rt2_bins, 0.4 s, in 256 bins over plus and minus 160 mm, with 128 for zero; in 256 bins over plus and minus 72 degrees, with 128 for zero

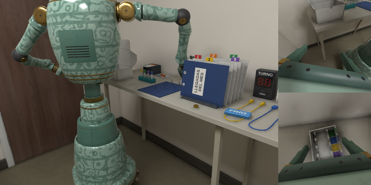R 283 -650 35, 43 -38 -82, -65 -76 1, 110. L 398 279 58, 32 -79 -52, -94 -22 -24, 110. Base. Camera -1213 -379 437, 95 7 -32, 6 -100 -5

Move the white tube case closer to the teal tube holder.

0 128 128 117 128 128 128 0 128 128 128 128 128 128 0 128 128 128
